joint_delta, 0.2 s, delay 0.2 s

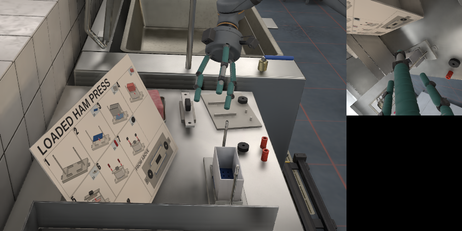R joints 43 -22 50 83 -95 -86 151, 641 -23 175, 20 81 -55, 10 -58 -81, 82. Torso joints 796. Base. Camera 801 899 706, -5 -84 -54, -100 3 5

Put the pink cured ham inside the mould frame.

R505535485446489618443500 B500500500
